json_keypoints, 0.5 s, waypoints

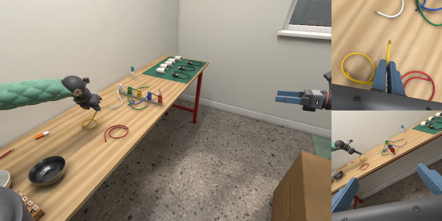R 859 -89 1066, 10 97 -20, 96 -15 -24, 110. L 612 696 907, 48 13 -87, 28 -96 0, 5. Camera 138 44 1403, 72 38 -58, 46 -89 0
{"right": {"points": [847.3, -206.4, 1089.7, 796.9, -79.9, 1080.9, 921.8, -99.1, 1050.2]}, "left": {"points": [553.7, 679.7, 1010.6, 614.9, 683.9, 906.7, 608.1, 707.7, 906.6]}}

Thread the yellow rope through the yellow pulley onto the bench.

{"right": {"points": [847.6, -206.0, 1089.6, 797.1, -79.5, 1080.8, 922.0, -98.6, 1050.3]}, "left": {"points": [580.4, 691.6, 1134.8, 647.3, 695.3, 1034.7, 643.0, 714.8, 1034.6]}}
